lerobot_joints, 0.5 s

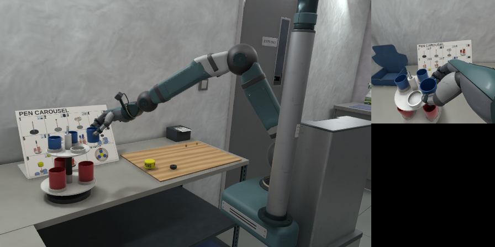R joints -39 24 100 -2 62, 563 461 252, 6 74 -67, 100 -9 -1, 38, tips 16 18 124, 21 72 125, 4 71 125. Torso joints 622. Camera -502 788 564, 80 -55 -24, -55 -83 7
{"j1.pos": -39.4, "j2.pos": 24.0, "j3.pos": 100.2, "j4.pos": -1.5, "j5.pos": 61.6, "grip.pos": 40, "thumb_x.pos": 15.5, "thumb_y.pos": 18.4, "thumb_z.pos": 124.4, "index_x.pos": 21.0, "index_y.pos": 71.6, "index_z.pos": 125.2, "middle_x.pos": 3.6, "middle_y.pos": 71.2, "middle_z.pos": 125.2, "t1.pos": 622.0}

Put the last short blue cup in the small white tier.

{"j1.pos": -43.2, "j2.pos": 30.1, "j3.pos": 92.2, "j4.pos": 0.0, "j5.pos": 61.6, "grip.pos": 24, "thumb_x.pos": 16.4, "thumb_y.pos": 29.0, "thumb_z.pos": 123.0, "index_x.pos": 20.8, "index_y.pos": 64.7, "index_z.pos": 124.0, "middle_x.pos": 3.8, "middle_y.pos": 67.5, "middle_z.pos": 124.2, "t1.pos": 622.1}
